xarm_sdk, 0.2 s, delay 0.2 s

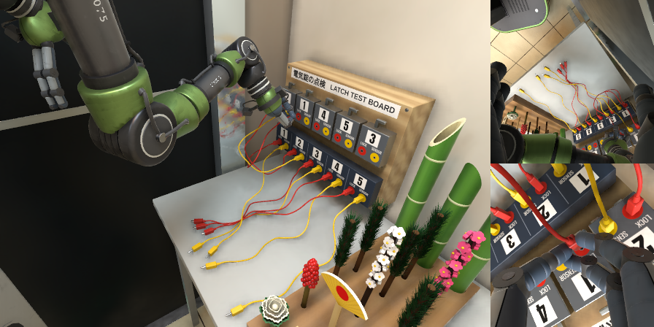R 460 -572 1026, 46 -60 -65, 87 16 47, 0, tips 0 -9 144, 12 12 146, -12 -3 143. L 310 -92 1183, 8 -21 -97, 96 -26 14, 126, tips 0 75 145, 12 -74 147, -12 -74 147. Base. Camera -282 -404 1370, 83 -4 -56, -5 -100 0
right.set_servo_cartesian([460.0, -572.4, 1025.9, 144.4, 36.4, 77.7])
right.set_gripper_position(0)
right.move_thumb(0.0, -8.8, 143.5)
right.move_index(11.5, 11.6, 145.6)
right.move_middle(-11.5, -3.1, 142.7)
left.set_servo_cartesian([309.6, -91.7, 1183.2, 172.1, 10.6, 73.2])
left.set_gripper_position(850)
left.move_thumb(0.0, 75.2, 145.4)
left.move_index(11.5, -74.1, 146.5)
left.move_middle(-11.5, -74.1, 146.5)
base.move(0.0, 0.0, 0.0)

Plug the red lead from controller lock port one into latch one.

right.set_servo_cartesian([465.4, -582.7, 1026.3, 144.3, 36.9, 77.6])
right.move_thumb(0.0, 0.6, 139.4)
right.move_index(11.5, -5.2, 137.8)
right.move_middle(-11.5, -6.3, 140.8)
left.set_servo_cartesian([309.4, -91.8, 1183.1, 172.1, 10.5, 73.2])
base.move(0.1, -0.1, 0.0)
